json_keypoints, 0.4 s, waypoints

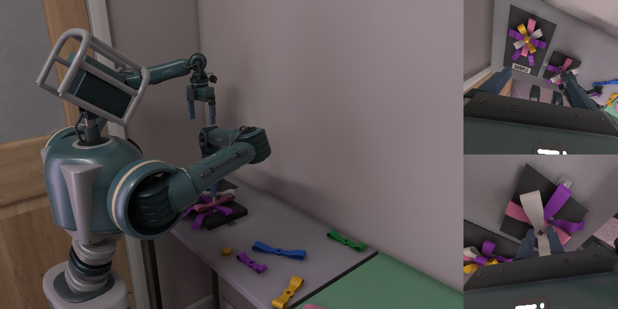R 442 40 89, 0 0 -100, -79 -62 0, 26. L 522 181 316, 0 0 -100, 0 -100 0, 110. Base. Camera -333 -920 689, 63 69 -35, 73 -68 -4
{"right": {"points": [442.2, 39.3, 208.7, 460.7, 54.1, 88.8, 424.1, 25.4, 88.6]}, "left": {"points": [521.2, 180.9, 436.0, 521.8, 116.4, 315.7, 521.5, 246.4, 316.2]}, "base": [0.0, 0.0, 0.000]}

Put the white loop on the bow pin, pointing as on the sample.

{"right": {"points": [441.8, 39.1, 198.4, 458.5, 52.4, 78.4, 425.8, 26.7, 78.3]}}
